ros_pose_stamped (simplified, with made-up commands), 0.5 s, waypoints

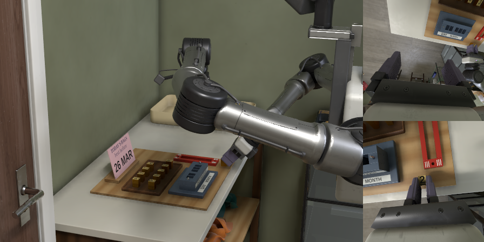R 443 -310 44, 65 -1 -76, -1 -100 0, 15. L 479 3 297, 0 0 -100, 0 -100 0, 94. Camera 91 1529 815, 25 -91 -32, -96 -27 1
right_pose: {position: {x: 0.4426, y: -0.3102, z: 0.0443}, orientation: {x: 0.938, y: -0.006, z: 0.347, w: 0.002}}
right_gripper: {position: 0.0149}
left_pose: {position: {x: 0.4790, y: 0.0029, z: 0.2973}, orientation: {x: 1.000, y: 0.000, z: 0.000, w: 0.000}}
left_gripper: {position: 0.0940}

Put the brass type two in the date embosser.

right_pose: {position: {x: 0.4427, y: -0.3109, z: 0.0360}, orientation: {x: 0.937, y: -0.006, z: 0.349, w: 0.002}}
right_gripper: {position: 0.0073}
left_pose: {position: {x: 0.4788, y: 0.0027, z: 0.2973}, orientation: {x: 1.000, y: 0.000, z: 0.000, w: 0.000}}
